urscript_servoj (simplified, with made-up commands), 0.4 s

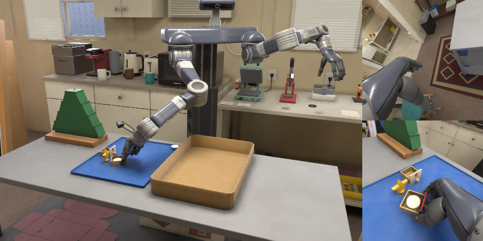R joints 7 65 94 49 -118 -83 152, 342 -566 27, -9 -46 -88, -98 20 0, 31, tips 15 15 124, 15 77 125, 6 44 71, -9 40 63, -21 39 57. L joints 4 109 79 101 -75 -106 -101, 366 472 336, 0 0 -100, -100 0 0, 96, tips 15 12 123, 21 -106 124, 4 -106 125, -13 -107 122, -28 -104 102. Torso joints 621. Base. Camera 1631 -737 629, -90 31 -32, 32 95 0
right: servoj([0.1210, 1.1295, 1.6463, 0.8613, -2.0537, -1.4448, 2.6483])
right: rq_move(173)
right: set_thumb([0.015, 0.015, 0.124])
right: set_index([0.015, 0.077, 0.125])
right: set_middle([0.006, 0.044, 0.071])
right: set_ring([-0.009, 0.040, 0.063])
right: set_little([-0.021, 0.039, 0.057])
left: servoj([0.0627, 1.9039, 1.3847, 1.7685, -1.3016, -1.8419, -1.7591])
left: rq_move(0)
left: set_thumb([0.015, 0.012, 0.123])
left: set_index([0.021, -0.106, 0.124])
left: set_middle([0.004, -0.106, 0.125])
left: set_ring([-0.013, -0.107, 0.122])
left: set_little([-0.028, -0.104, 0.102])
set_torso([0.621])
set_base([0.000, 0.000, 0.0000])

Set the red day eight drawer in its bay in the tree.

right: servoj([0.1118, 1.1503, 1.6634, 0.8821, -2.0765, -1.4420, 2.6376])
right: rq_move(213)
right: set_thumb([0.018, 0.050, 0.115])
right: set_index([0.019, 0.043, 0.115])
right: set_middle([0.006, 0.044, 0.067])
right: set_ring([-0.010, 0.040, 0.059])
right: set_little([-0.020, 0.040, 0.054])
left: servoj([0.0635, 1.9024, 1.3867, 1.7694, -1.3001, -1.8410, -1.7607])
set_torso([0.622])
set_base([0.000, 0.000, 0.0002])
